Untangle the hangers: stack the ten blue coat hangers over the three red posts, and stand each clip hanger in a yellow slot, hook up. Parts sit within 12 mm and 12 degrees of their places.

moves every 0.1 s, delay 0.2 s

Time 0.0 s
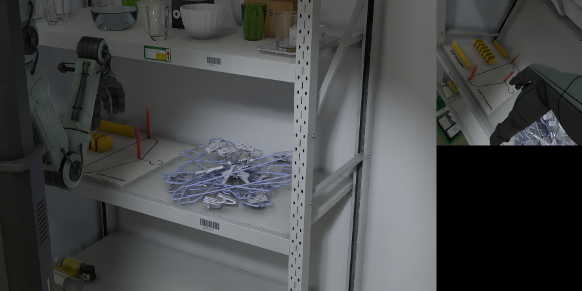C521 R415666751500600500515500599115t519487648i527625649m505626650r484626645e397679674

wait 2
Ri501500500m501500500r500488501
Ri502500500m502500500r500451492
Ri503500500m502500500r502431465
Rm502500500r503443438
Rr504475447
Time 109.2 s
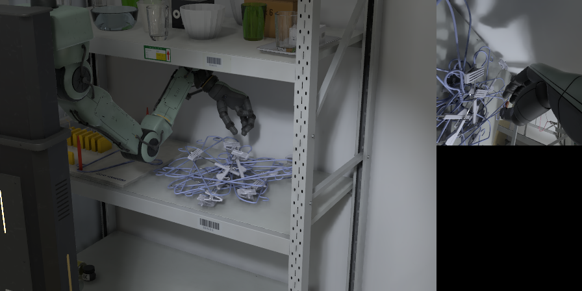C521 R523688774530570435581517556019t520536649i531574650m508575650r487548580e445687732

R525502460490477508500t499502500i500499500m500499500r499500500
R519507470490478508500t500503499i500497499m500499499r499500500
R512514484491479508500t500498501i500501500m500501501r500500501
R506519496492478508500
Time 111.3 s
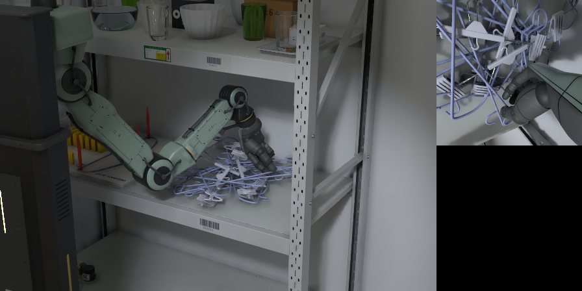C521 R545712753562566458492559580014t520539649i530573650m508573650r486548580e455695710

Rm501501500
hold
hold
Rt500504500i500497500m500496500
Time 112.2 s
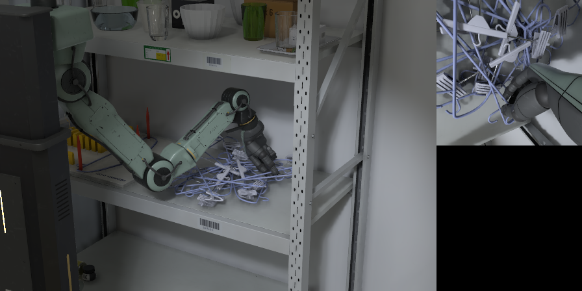C521 R545713753562566458492559580004t520545649i530569650m509567650r486548580e455696709

Rt500500499i500495500
Rt500508497i500498499m499495497
Rt502520493i498494497m499489495r500500497
Rt503530487i497490494m498484492r500500496
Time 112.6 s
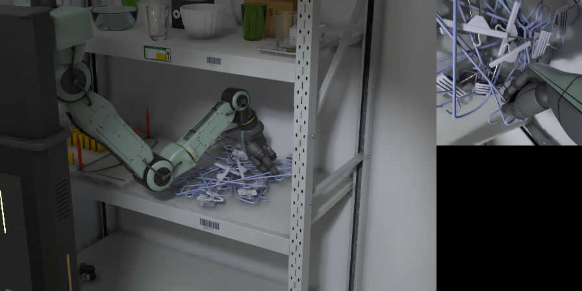C521 R545713753562566458492559580000t520546649i531563650m509567651r486548580e455696709

Rt504531487i497489495m498483492
R500500500r500500497
Rt504525488m500489494r500500497
Rt504525488i498488495r500500497
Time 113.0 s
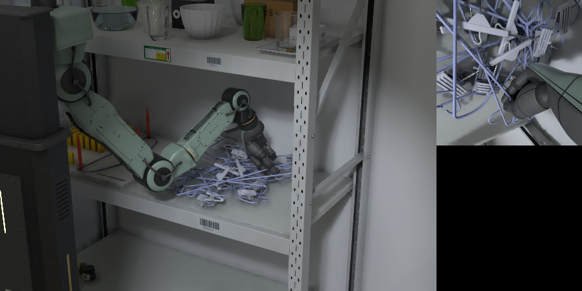C521 R545713753562566458492559580000t519554647i529563649m506561648r486549576e455696709

Rm500488494r500501497
Rr500501497
R500498500501500500500r500501497
R501494501504501500500t504526488m499488493r500501497
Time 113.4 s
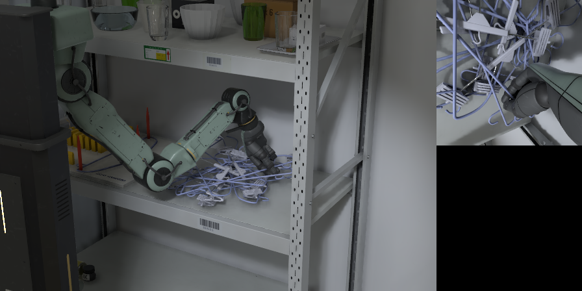C521 R545713752562566458492559580000t520554647i530563649m508561649r486549572e455696709

R502487502510503501500t503519492i498491497m499491495r500501497
R504479503516504502500t502512495i500495498m499495497r500501497
R505473503520505503500t501504497i500499499m498499499r500501497
R505472503522506503500t500498500i501502501m499501501r500501498
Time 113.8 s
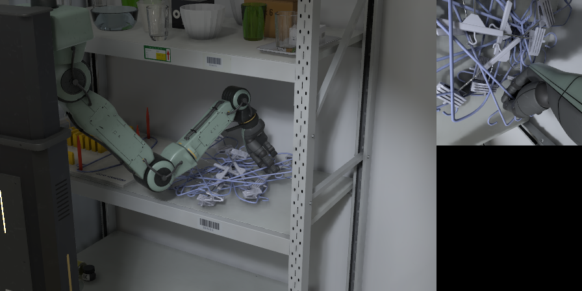C521 R546709754561571463494550587000t520554647i530563649m508561649r486551568e457695707

R505472503522506503500t500498500r500500502
R505473503521506503500r500499504
R505473502521506503500r500499505
R504475502521505503500t501511496i499494498m500494497r500499504
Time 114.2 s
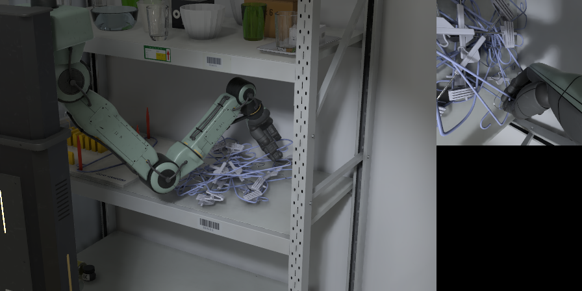C521 R548698756555582484501519598000t520551647i531566650m507563650r486551567e461694702

R504476503520505502500t502522491i497488495m499489494
R504474503520506502500t503527488i497486494m499487492r500500499
R504474503521506503500r500501497
R504475503522505503500
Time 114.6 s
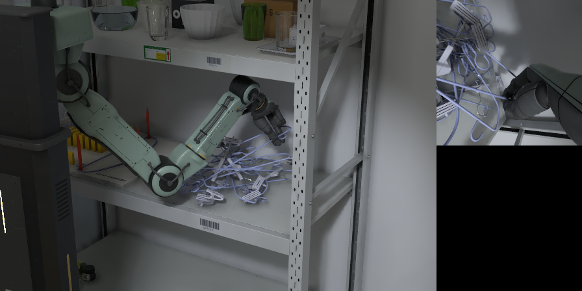C521 R549687758551586506509488599000t520555646i531563650m506560649r486550572e463695697

R504475503522506502500i496489495m503489494r500501498
R504475504522506502500
R504476506522505500500t504519491
R505477509521505495500
